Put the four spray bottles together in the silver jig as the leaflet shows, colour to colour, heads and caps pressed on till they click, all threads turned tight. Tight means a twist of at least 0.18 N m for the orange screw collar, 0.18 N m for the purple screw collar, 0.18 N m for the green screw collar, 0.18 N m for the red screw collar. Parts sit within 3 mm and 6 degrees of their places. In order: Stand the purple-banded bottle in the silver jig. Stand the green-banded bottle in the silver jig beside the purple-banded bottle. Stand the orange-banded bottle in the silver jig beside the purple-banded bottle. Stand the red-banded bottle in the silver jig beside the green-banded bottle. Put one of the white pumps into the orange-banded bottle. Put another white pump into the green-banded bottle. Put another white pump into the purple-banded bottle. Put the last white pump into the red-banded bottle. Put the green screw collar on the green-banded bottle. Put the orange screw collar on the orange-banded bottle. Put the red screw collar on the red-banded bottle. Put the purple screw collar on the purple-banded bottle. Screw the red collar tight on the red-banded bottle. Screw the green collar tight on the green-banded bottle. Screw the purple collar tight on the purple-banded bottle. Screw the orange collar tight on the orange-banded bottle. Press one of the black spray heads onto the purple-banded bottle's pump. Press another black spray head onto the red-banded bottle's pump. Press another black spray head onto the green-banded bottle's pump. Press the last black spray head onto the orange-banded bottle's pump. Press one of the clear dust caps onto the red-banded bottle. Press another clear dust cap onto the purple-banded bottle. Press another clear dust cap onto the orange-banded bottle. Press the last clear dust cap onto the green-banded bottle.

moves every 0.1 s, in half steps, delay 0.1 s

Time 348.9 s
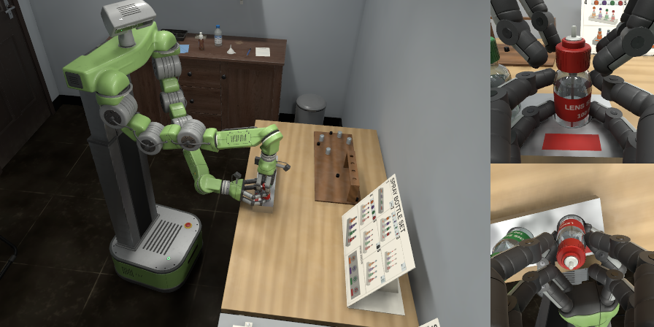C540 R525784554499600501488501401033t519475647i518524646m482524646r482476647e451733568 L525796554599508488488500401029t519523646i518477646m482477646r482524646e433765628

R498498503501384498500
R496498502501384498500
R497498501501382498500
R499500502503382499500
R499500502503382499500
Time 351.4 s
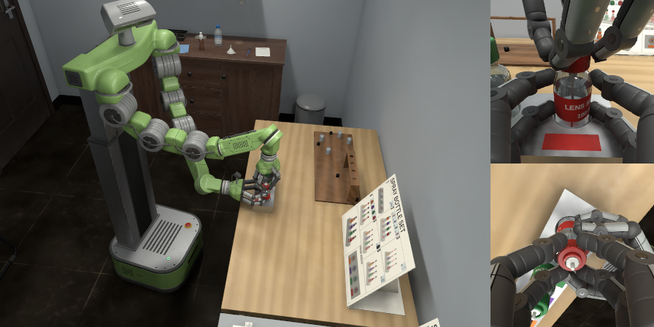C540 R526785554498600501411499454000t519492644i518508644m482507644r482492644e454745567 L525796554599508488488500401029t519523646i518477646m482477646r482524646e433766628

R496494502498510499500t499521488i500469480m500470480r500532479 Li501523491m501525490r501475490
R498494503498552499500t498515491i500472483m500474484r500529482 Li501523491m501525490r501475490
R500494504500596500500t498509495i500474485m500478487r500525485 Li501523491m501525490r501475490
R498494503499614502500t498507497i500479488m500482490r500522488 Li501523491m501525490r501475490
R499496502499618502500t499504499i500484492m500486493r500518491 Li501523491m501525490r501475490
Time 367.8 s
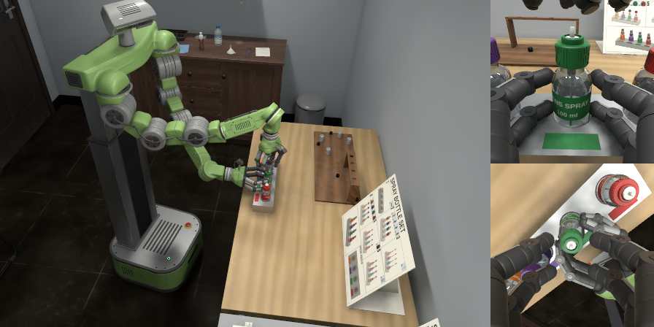C540 R529774574500600500424500435033t519476647i518525646m482524647r482475647e455735578 L527796574599509488487500401031t518523646i518476646m482475646r482524646e428770647

Li500525490
Li500524491
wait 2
R497508501500508500500
R496518502500516500500
R496528502500514500500
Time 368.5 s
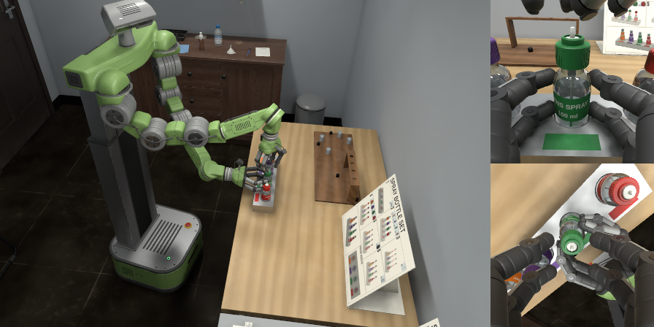C540 R529776574500600500420500439033t519476647i518525646m482524647r482475647e455736578 L527796574599508488487500401028t519522646i518478646m482476646r482523646e428770647

R496532502500508500500
R497530501
R497522501t500503500i500498501m500497500r500503500
R497510501t500509500i500493501m500492500r500508500
Rt500512500i500489500m500488500r500512500
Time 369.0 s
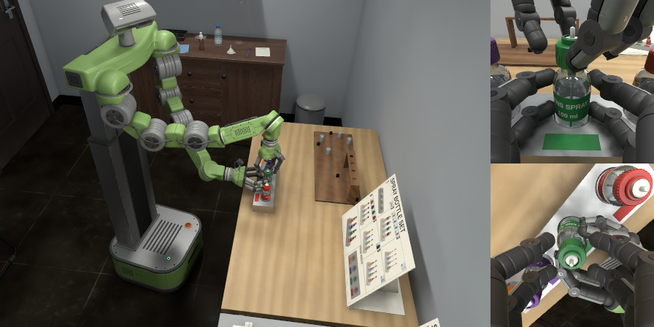C540 R529783574500600500418500442028t519479647i518523647m482521647r482478647e454741578 L527796574599509488487500401028t519522646i518478646m482476646r482523646e428770647

Rt500511500i500487500m500489500r500512500
Rt500509496i500486495m500487495r500513495
Rt500502500i500498500m500498500r500502500
Rt500503499i500496498m500495498r500505498
Rt500512495i500483492m500482492r500517492
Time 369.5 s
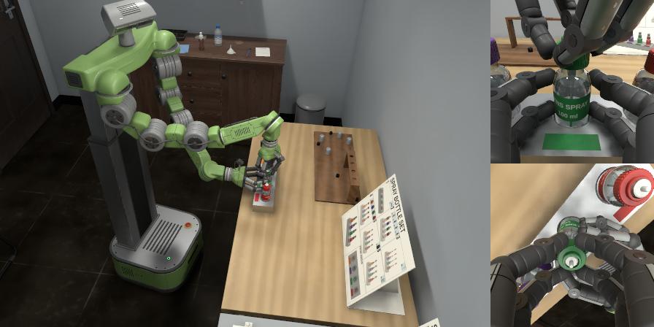C540 R529783574500600500418500442006t519489646i518511646m482511646r482489646e454741578 L527796574599509487487500401028t519522646i518478646m482476646r482523646e428770647

Rt499522488i500469482m500469482r500531482
R497498501t499521488i500470482m500469481r500530482
R497496501498510499500t499516492i500475486m500476486r500526486
R497496501498550499500t499512494i500479489m500480489r500522489
R497496501500592500500t499509496i500483492m500483492r500519491
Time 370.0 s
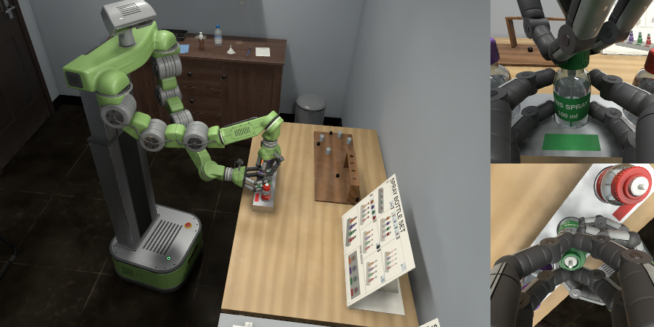C540 R528784574500600500410500456000t520496644i518507644m482506644r482492645e454740578 L527796574599509487487500401028t519522646i518478646m482476646r482523646e428770647

R497498501500612500500t499507497i500486494m500487494r500515494
R497498501500616500500t499504498i500489496m500490496r500511496
R497498501500618500500t499502499i500493497m500493497r500508497
R497498501500618500500t499501499i500495498m500495498r500506498e500484500
R497498501500618500500t499500500i500497499m500497499r500504499
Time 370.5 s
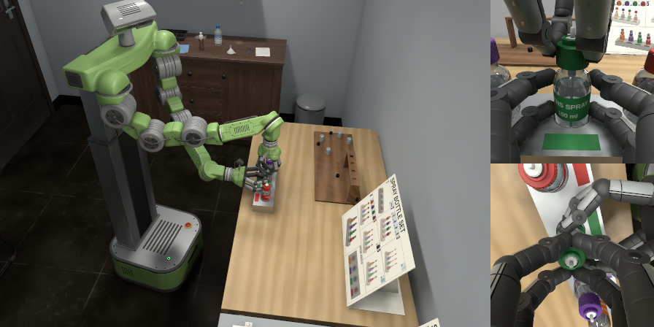C540 R528783574500600500413500550000t520494645i518507645m482507645r482492646e452735578 L527796574599509487487500401028t519522646i518478646m482476646r482523646e428770647

R497500501500616500500t499500500i500498499m500498499r500503499
R497498501499616502500t499500500i500499499m500498499r500502499e500488500
R497498501499616502500t499499500i500499500m500499499e503500499
R497500501500618500500i500499500m500499500r500501500e501502498
R497500501500618500500i500500501e499498497
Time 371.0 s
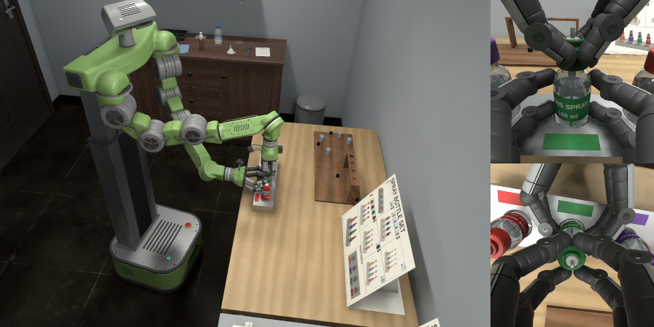C540 R529784574500600500517500599001t519492646i518508646m482509646r482491646e452733578 L527796574599509487487500401028t519522646i518478646m482476646r482523646e428771647

R496500500500616500500i500499499e501498498
R497500501500616500500t499501500i500498499m500498499r500502499e501498498
R497500501500618500500t499500500i500499499e504498500
R497500501500618500500r500501500e503502499
R497500501500616500500m500499500e503502499
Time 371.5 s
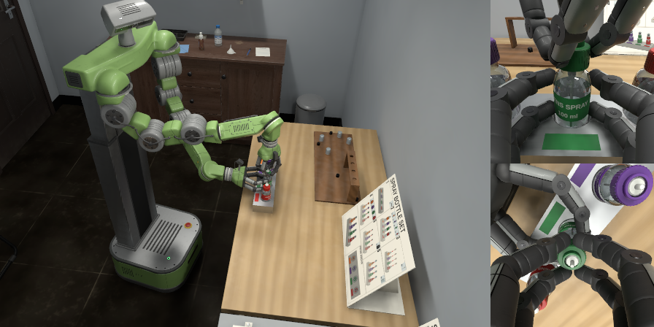C540 R529784574500600500592500540001t519491646i518509646m482509646r482492646e452732578 L527796574599508487487500401028t519522646i518478646m482476646r482523646e428770647

R497500501500616500500m500498500e503500499
R497500501500618500500t500501500i500498499m500497499r500502499e501502498
R496500502500618500500e501500498
R496498502500618500500m500498499e501498498
R497500501500618500500t499500500i500499500r500501500e501502498
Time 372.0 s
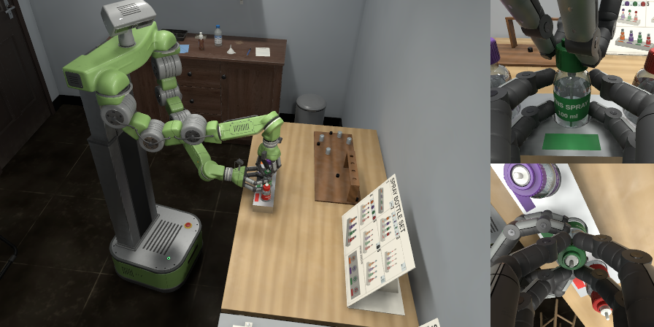C540 R528784574500600500569500428001t519492646i518509646m482509646r482491646e452732578 L527796574599508487487500401028t519522646i518478646m482477646r482523646e428770647

R497500501500616500500m500499500e501502498
R497498501500616500500t499499500i500499500r500501500e501498498
R497500501500618500500t499496500i500503500m500503500r500497500e501500498
R497500501500610500500t499489501i500511501m500510501r500490501e500500500
R496498502498570499500t500485501i500515501m500514500r500485500
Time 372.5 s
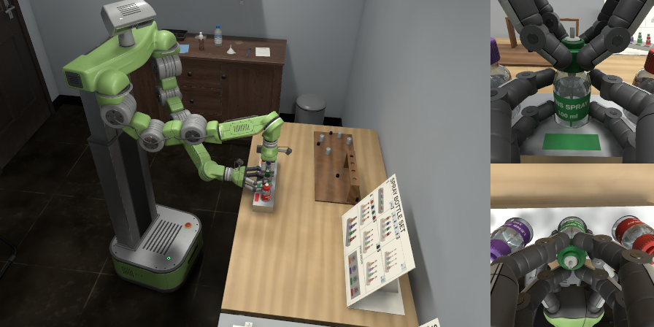C540 R528784574500600500468500405007t519488646i518511646m482512646r482489646e452732578 L527796574599508487487500401028t519522646i518478646m482477646r482523646e428770647

R499498502498528499500t500487501i500515501m500513501r500485501
Ri500508500m500508500r500491500
R497498501t500498500m500503500r500497500
hold
hold
R497498501500450500500
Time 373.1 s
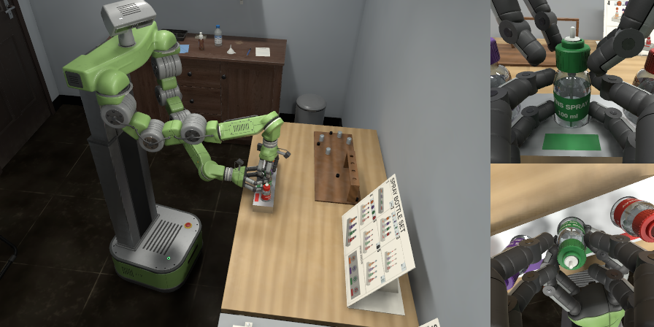C540 R528784574500600500457500410034t519475647i518525647m482524647r482475647e452732578 L527796574599508488487500401028t519522646i518478646m482477646r482523646e428770647

R497498501500402500500
R497500501500384500500e508524498 Le501498498
R497498501500384500500
R497498501500384500500
R499498502500382500500 Li501523491m501525490r501476490
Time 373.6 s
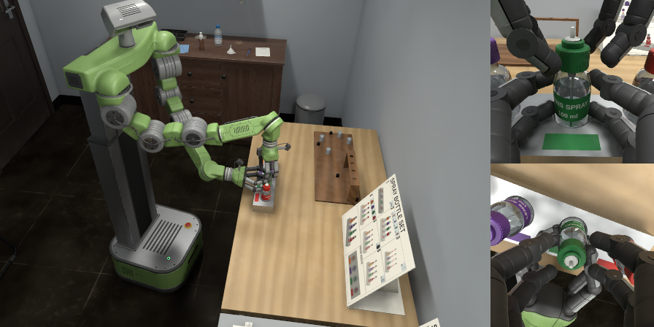C540 R528784574500600500545500411034t519475647i518525647m482524647r482475647e453737578 L527796574599509487487500401028t519522646i518478646m482477646r482523646e428770647

R497500501500382500500
R497498501502382501500
R497498501500384500500
R497498501500384500500
R496498502500382500500
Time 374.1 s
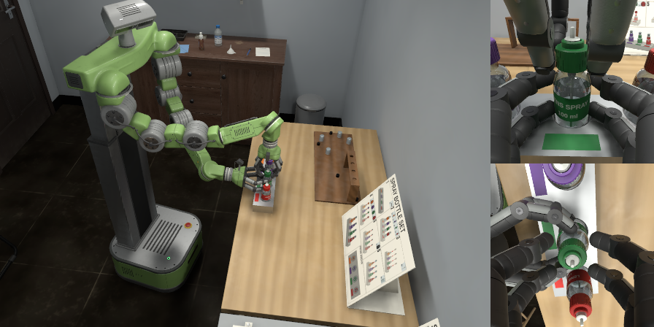C540 R529784574500600500600500501034t519475647i518525647m482524647r482475647e454741578 L527796574599508488487500401028t519522646i518478646m482476646r482523645e428770647

R497498501500382500500
R497500501500384500500
R497498501500384500500
R496498502500382500500
R496498502500382500500
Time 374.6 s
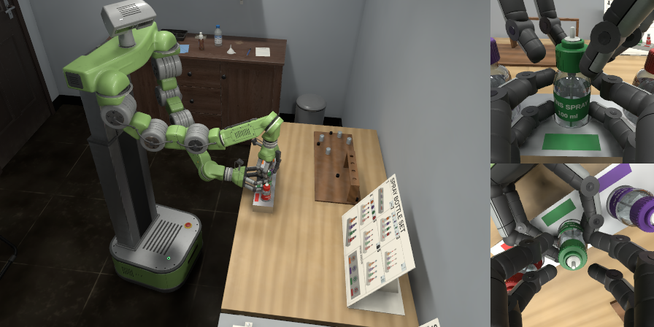C540 R528784574500600500544500590034t519475647i518525647m482524647r482475647e455745578 L527796574599508488487500401028t519522646i518478646m482476646r482523645e428770647

R497498501500384500500e503498499
R497498501500384500500
R497498501498384499500e503500502
R496498502500382500500e502498501
R496498502500382500500
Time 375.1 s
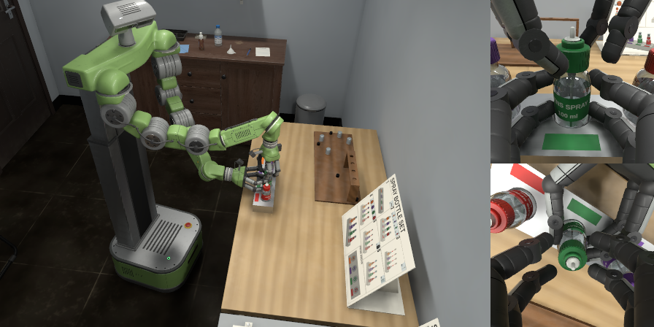C540 R528784574500600500448500586034t519475647i518525647m482524647r482475647e455745578 L527796574599508488488500401028t519522646i518478646m482476646r482523645e428769647

R497498501500384500500t500503500i500497500m500497500r500503500
R497498501500384500500t500509500i500491500m500491500r500509500
R497498501501382498500t500513500i500488500m500488500r500513500
R497498501501382498500t500509500i500491500m500491500r500509500
R497498501500390500500t500510496i500486495m500486495r500514495 Li501523491m501525490r501476490
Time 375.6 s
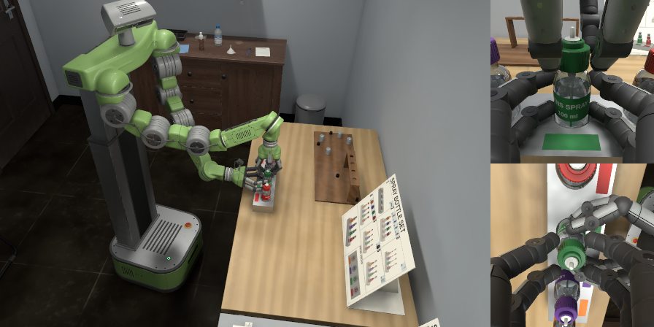C540 R529784574500600500402500480015t519485647i518516647m482515647r482485647e456747578 L527796574599508488487500401028t519522646i518478646m482476646r482523645e428769647

R497498501500430500500t500502500i500498500m500498500r500503500 Li501523491m501525490r501476490
R496498502500474500500t500504499i500495498m500494498r500506498 Li501523491m501525490r501476490
Rt500511495i500484493m500483492r500518492 Li501523491m501525490r501476490
R494498501500510500500t500516492i500476488m500476487r500525487 Li501523491m501525490r501476490
R497496501498552499500t499513494i500480491m500480490r500520490 Li501523491m501525490r501476490
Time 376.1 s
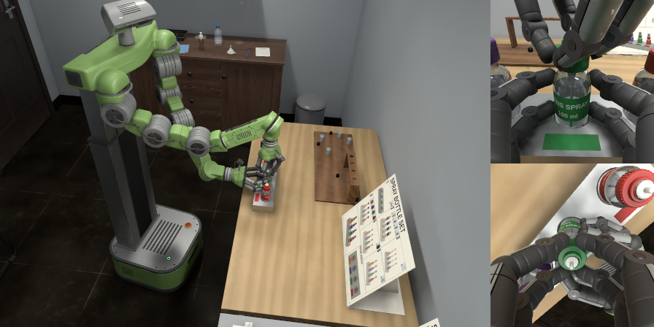C540 R529784574500600500419500441002t519491645i518509645m482509645r482491645e456747578 L527796574599509488488500401028t519522646i518478646m482477646r482523645e429769647

R497496501498594499500i500483492m500483492r500518491 Li501523491m501525490r501476490
R497496501500614500500t499508497i500486494m500487494r500515493 Li501523491m501525490r501476490
R497496501500618500500t499507497i500487494r500514493 Lt499483494i501523492m501525491r501476491
R497496501500618500500t499506497i500488495m500489495r500512494 Li501523492m501525491r501476491
R497496501500616500500t499504498i500491496m500491496r500510496 Li501523491m501525490r501476490
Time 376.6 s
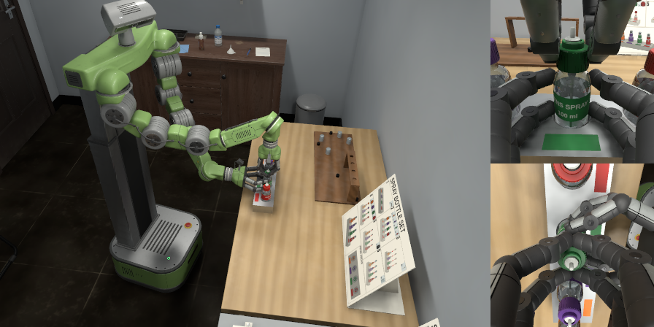C540 R529784574500600500405500530000t520495645i518507645m482506645r482493645e455745578 L527796574599509487487500401028t518522646i518478646m482476646r482523645e428769647

R497496501498616499500t499502499i500494498m500494498r500507498 Li501524491m501525490r501476491
R497496501498618499500t499501500i500497499m500496499r500504499 Li501523491m501525490r501476491
R497496501500618500500t499500500i500498499m500498499r500503499 Li501523491m501525490r501476491
R496498500500616500500i500498499m500498499r500503499 Li501523491m501525490r501476491
R496498500500616500500t499500500i500499500m500498499r500502499 Li501523491m501525490r501476491
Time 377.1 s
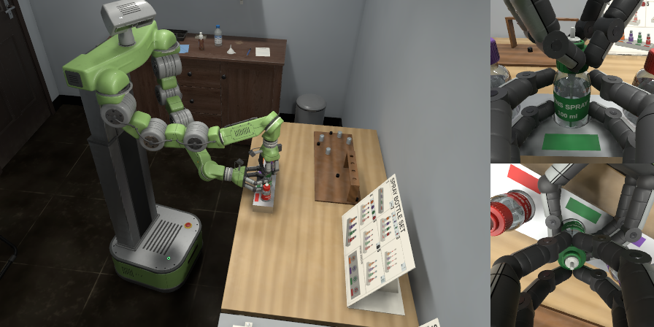C540 R529784574500600500484500599000t519492646i518508646m482508646r482492646e453740578 L527796574599509487487500401028t518522646i518478646m482476646r482523645e428769647

R497498501500616500500t499500500m500499500r500501500 Li501523491m501525490r501476491
R497498501500616500500i500499500 Li501523491m501525490r501476491
R496498502500616500500i500499500 Li501523491m501525490r501476491
R496498502500618500500 Li501523491m501525490r501476491
R497500501500618500500r500501500e500488500 Li501523491m501525490r501476491
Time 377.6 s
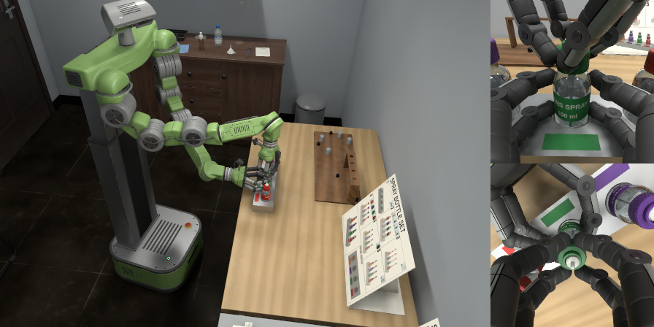C540 R529784574500600500581500559002t519492646i518509646m482509646r482492646e452733578 L527796574599508487487500401028t518522646i518478646m482476646r482523645e428769647

R497500501500616500500i500500499m500499500e503502499 Li501524491m501525490r501476491
R497498501500616500500e503502499 Li501523491m501525490r501476491
R497498501500618500500e501498498 Li501523491m501525490r501476491
R497500501500618500500r500500499e501500498 Li501523491m501525490r501476491
R496500502500618500500e501502498 Li501523491m501525490r501476491
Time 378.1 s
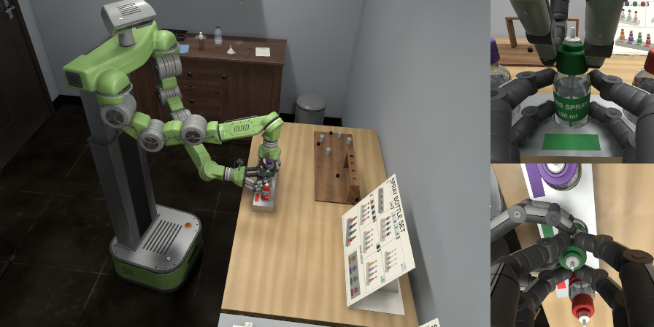C540 R529784574500600500593500464002t519492646i518510646m482510647r482492647e452733578 L527796574599508487487500401028t518522646i518478646m482476646r482523645e428770647

R496498502500616500500e501502498 Li501523491m501525490r501476491
R497498501500616500500t500499500e501500498 Li501524491m501525490r501476491
R497498501498618499500i500500501m500500499e502498501
R497498501498618499500t499495501i500503501m500503500r500496501e500500500
R496498502500608500500t499489501i500510501m500510500r500490501
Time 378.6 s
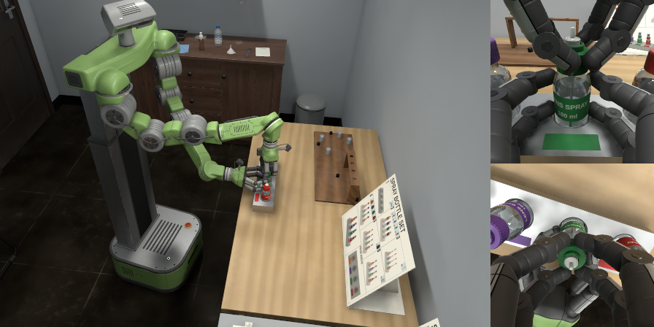C540 R529785574500600500499500400003t519491646i518509646m482509646r482491646e452733578 L527796574599508487487500401028t518521646i518478646m482476646r482523645e428769647

R497498501500570500500t499486501i500515501m500514501r500485501e501492498
R497498501500528500500t500489500i500515500m500514500r500487500
Ri500508500m500508500
Rm500503500
Rr500499500
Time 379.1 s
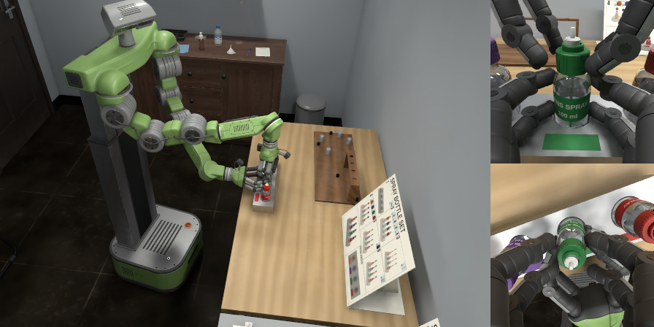C540 R528785574500600500457500410033t518476647i518525647m482524647r482476647e452732578 L527796574599508488487500401028t518522646i518478646m482476646r482523645e428770647

hold
R497500501500492500500
R497500501500454500500
R497498501500410500500
R497498501500390500500
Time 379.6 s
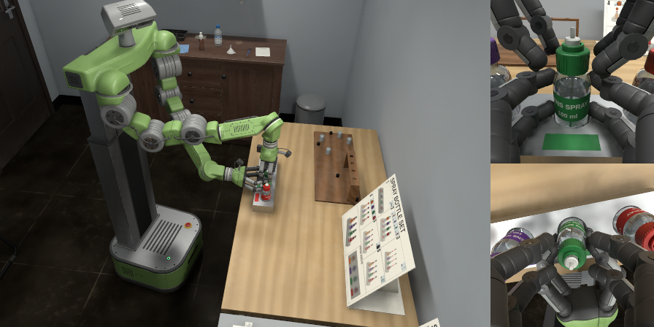C540 R528785574500600500490500400033t518476647i518525647m482525647r482475647e452733578 L527796574599508488487500401028t518522646i518478646m482476646r482523645e428770647

R497498501500388500500
R497498501501388498500
R497498501500388500500
R497498501500386500500
R499498502500386500500
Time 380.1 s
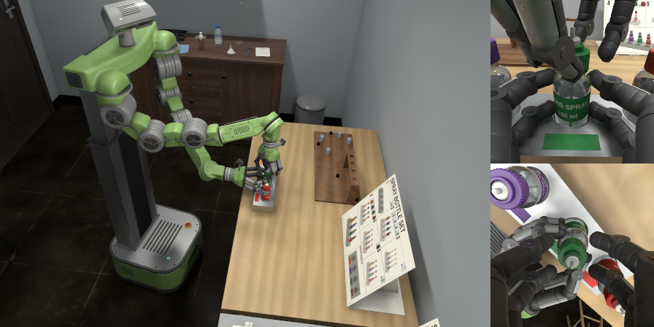C540 R529784574500600500583500444033t518476647i518525647m482525647r482475647e453738578 L527796574599508488487500401028t518522646i518478646m482476646r482523645e428770647

R497500501500388500500
R497498501500388500500
R497498501500388500500
R497498501500386500500
R496498502500386500500
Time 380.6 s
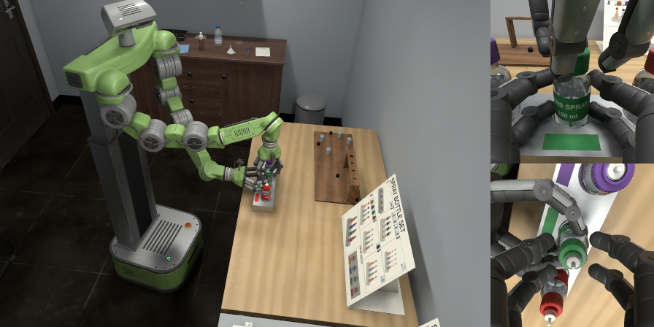C540 R529785574500600500593500536033t518476647i518525647m482525647r482475647e453741578 L527796574599508488487500401028t518522646i518478646m482476646r482523645e428770647

R497498501500388500500
R497500501500388500500
R497500501500386500500
R496498502500386500500
R497496501500388500500
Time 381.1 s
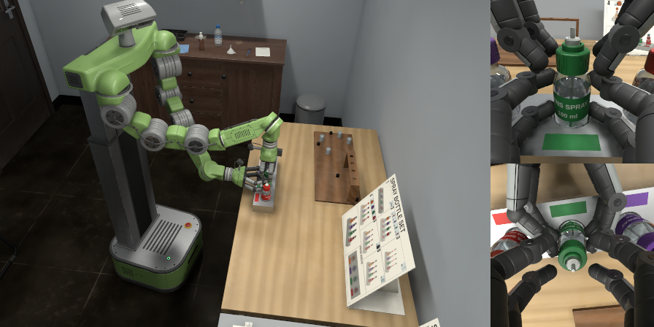C540 R528785574500600500513500599033t518476647i518525647m482525647r482475647e454745578 L527796574599508488487500401028t518522646i518478646m482476646r482523645e428770647

R497498501500388500500
R497498501500388500500e503500499
R497498501498388499500
R496498502500388500500t500503500i500497500m500497500r500503500
R496498502500386500500t500509500i500492500m500491500r500508500
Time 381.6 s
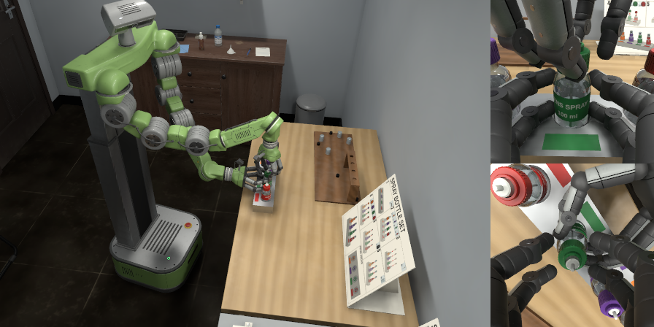C540 R528785574500600500414500551032t518476647i518524647m482524647r482476647e455746578 L527796574599508488488500401028t518522646i518478646m482476646r482523645e428769647

R497498501500386500500t500512500i500488500m500488500r500512500
R497498501500388500500t500511500i500488500m500488500r500512500
R497498501500394500500t500509496i500486495m500486495r500514495
R497498501501432498500t500502500i500498500m500498500r500502500
R496498502501474498500t500502499i500497499m500497499r500504499
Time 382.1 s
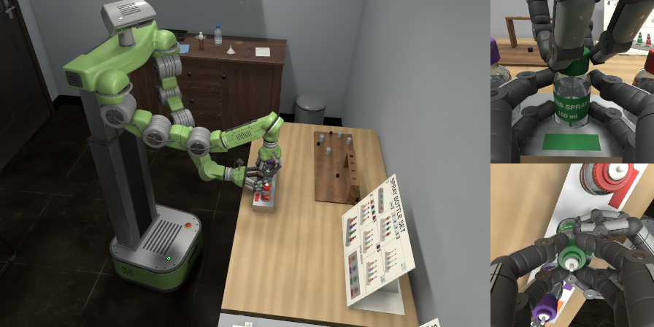C540 R529785574500600500408500461004t519490645i518510645m482510645r482489646e456748578 L527796574599508488488500401028t518522646i518478646m482476646r482523645e428769647

R496496502500496500500t500509497i500488495m500487495r500514495
R496498502500512500500t500515493i500477489m500477489r500524488
R497498501498552499500t500513494i500481490m500481490r500520490
R497496501498594499500t499510495i500485493m500484492r500516492
R497496501500616500500t499505498i500489495m500488494r500513494
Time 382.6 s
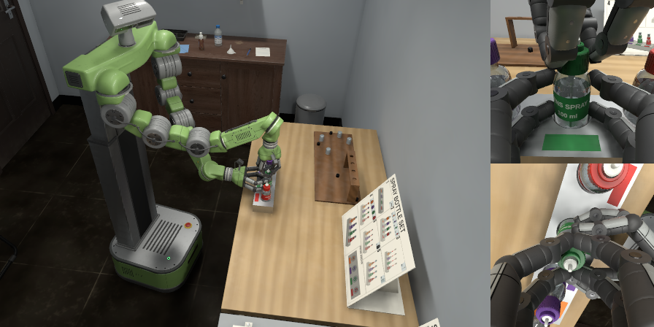C540 R529785574500600500400500495000t520497643i518506644m482506645r482492645e455748578 L527796574599509488487500401028t518521646i518478646m482476646r482523645e428769647

R497496501500618500500t499502499i500491496m500490496r500511495
R497496501500618500500t499501500i500493497m500492497r500509496
R497496501500618500500t499500500i500495498m500494497r500507497
R496496500500618500500t499500500i500497499m500495498r500505498
R496498500500618500500t499499501i500498500m500496499r500504499
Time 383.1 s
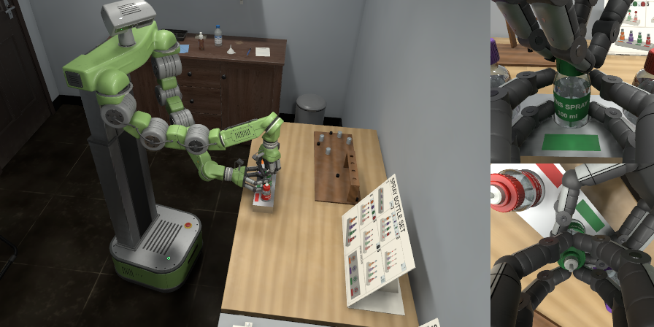C540 R528785574500600500452500588000t520494645i518507645m482508646r482491646e454744578 L527796574599509487487500401028t518522646i518478646m482476646r482523645e428769647

R497498501500618500500i500499500m500497499r500503499
R497498501499616502500t499499501i500499500m500498500r500502500
R497498501499616502500t499499500i500501500m500498499
R497498501500618500500t499499500i500501500m500498499
R497498501500618500500m500498499
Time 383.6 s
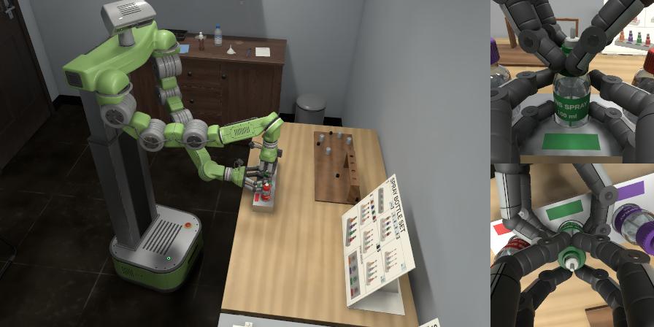C540 R529785574500600500547500588000t519492646i518507646m482510647r482492646e453739578 L527796574599508487487500401028t518521646i518477646m482476646r482523645e428769647

R497498501500618500500t499501500m500497499
R497496501498618499500t499500500m500498499r500499500
R497496501498618499500e500484500
R497496501500618500500i500502501e501496498
R497496501500620500500t500502500r500497501e503500499 Lt500485495i501526489
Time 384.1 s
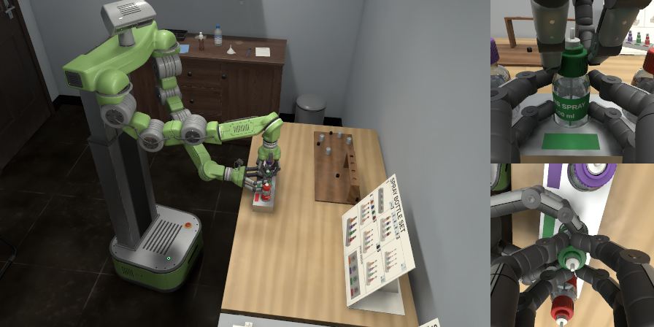C540 R529785574500600500600500497000t518490647i518506645m482511647r482494645e452733578 L527796574599508487487500401029t518520645i518476647m482475646r482522645e428769647

R497496498500620500500e501500498 Lt500487496m501529488r501480494
R497496498500620500500i500502501e501498498 Li500531485r500483495
R495498497499622502500m500496499e500498500 Lt500488496i500527488m500526490r500482495
R495498497499622502500e500500500 Li500525489m500522491r500483495
R494500499499622502500r500495501e501498503 Lt500495499i500517494m500515495r500490498
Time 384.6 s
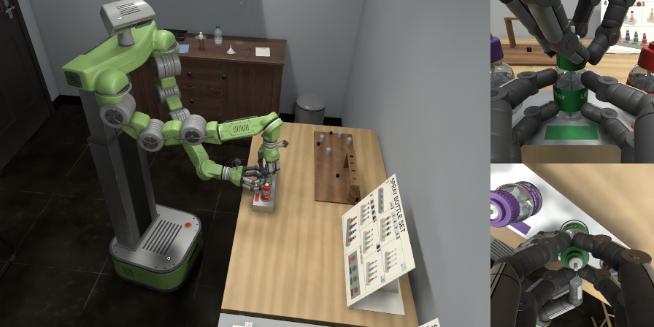C540 R529785574501600501532500405001t519492647i518508646m482513647r482496645e452734578 L524796574599508486486500401020t518514643i518478646m482480645r482515642e427770648

R494500499498614503500e499498502 Lt500500501i500510497m500508497r500498501
R493500500500570504500r500496501 Lt500504503i500504499m500503499r500505504
R492500502500526504500
Lr500510507
Ri500501500
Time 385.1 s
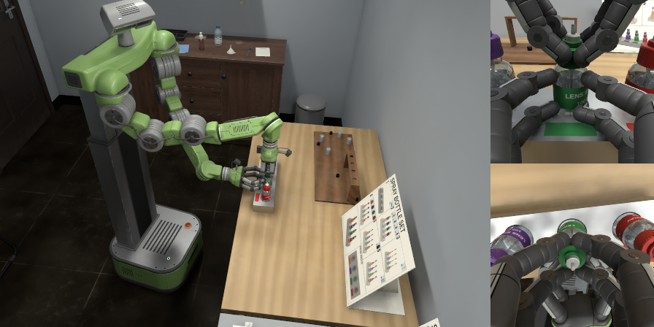C540 R529785574501600500478500402001t519491647i518507646m482510647r482493646e452733578 L524796574599509487486500401021t518515644i518478646m482479645r482509638e427770648

R499500502500500500500 L499500502500500500500
hold
Rt499500499m500499500 L506498499t500498500i500507499m500506499r500503504
Lm500504499r500498500
Lr500496500
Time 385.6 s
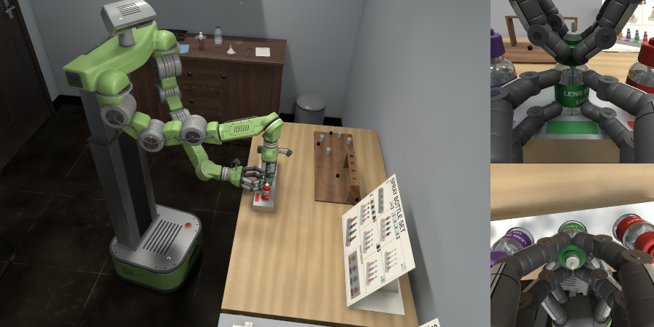C540 R530785574501600500478500402003t519491646i518509646m482509647r482492646e452733578 L524797575599509487486500401020t518517645i518481645m482483645r482517645e427770649

R497498501500500500500 L499498502r500496499
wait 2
Lr500498500
L499498502
hold
Lt500496500i500506499m500503500r500497499
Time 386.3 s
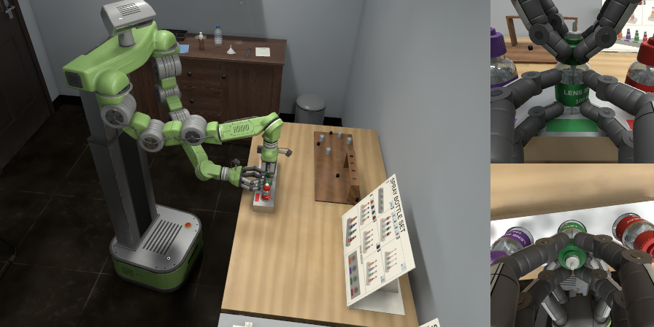C540 R529785574501600500478500402003t519490646i518509646m482509647r482491646e452733578 L523797575599509487486500401018t518516646i518483646m482485644r482516645e426770649

Rt500502500m500498500
Lt500496499i500506498
Rt500499500i500502500m500502500r500497500 Lt500500499i500502499m500498501r500501500
Rt499490500i500510500m500511500r500489500 Lt500509500i500492500m500489501r500510501
Rt499483500i500517501m500518500r500482501 Lt500517501i500484501m500482502r500517502
Rt500484500i500517501m500518500r500483501 Lt500517501i500484501m500483501r500518501
Ri500515500m500514499r500489500 Lt500514501r500515501
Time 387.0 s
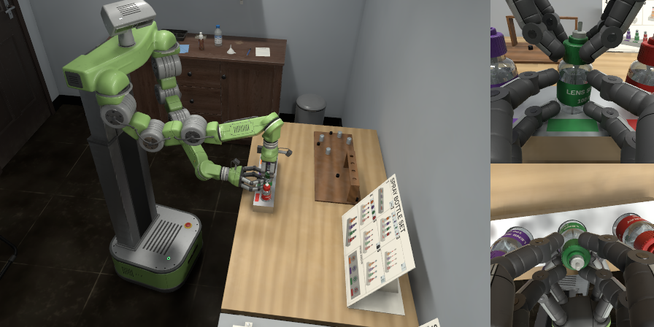C540 R529785574501600500478500402019t518481647i518516646m482517647r482483647e452733578 L523797575599509487486500401032t518524646i518476646m482477646r482523646e426770649

Ri500507500m500507500 Lt500505500i500495500r500511500
Rt500499500i500502500m500502500 Lt501500500
Ri500499500m500499500 Lt500498500
R494490501 L503496499
R491478504499500502500 L506494499500498500500r500501500
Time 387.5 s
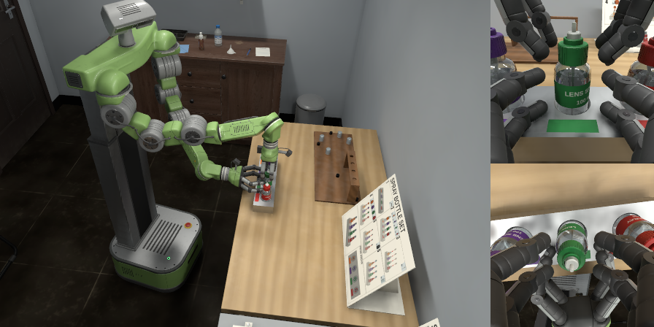C540 R529785574501600500478500402041t519472647i518529647m482529647r482472647e452733578 L523797575599509487486500401053t519535647i518466647m482466646r482539647e427770649

R492460505501498503500 L487494502r500498500
R496446502501494503500t500502500i500498500m500499500r500502500 L461494506r500496500
R497454505500468500500i500497499m500498499r500503499e507482500 L456494522r500496500
R496476510500432500500t500509498i500487497m500487497r500513497e510506504 L468494537r500497500
R499492513500408500500t500502500i500497500m500497500r500503500e510516504 L486496553r500498500
